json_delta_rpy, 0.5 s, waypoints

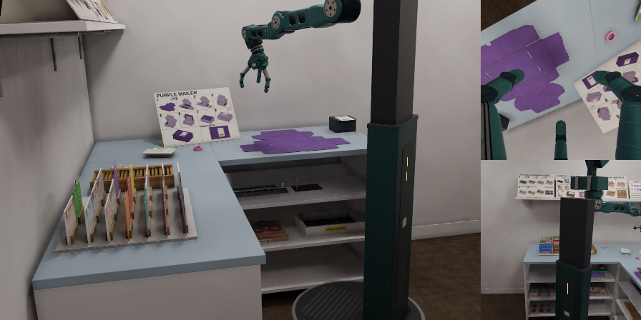R 625 -261 321, 26 -14 -96, 95 -15 28, 113, tips 0 -68 153, 55 32 153, -55 32 153. Base. Camera -687 1784 603, 55 -79 -26, -83 -56 -4

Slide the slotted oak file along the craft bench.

{"arm": {"position": {"x": 77.9, "y": 66.8, "z": 27.0}, "rotation": {"roll": 1.3, "pitch": -12.7, "yaw": -10.2}, "grip": 0.52, "thumb": {"thumb_x": 0.0, "thumb_y": 15.1, "thumb_z": 0.0}, "index": {"index_x": -18.2, "index_y": -10.7, "index_z": 0.0}, "middle": {"middle_x": 18.3, "middle_y": -10.8, "middle_z": 0.0}}}
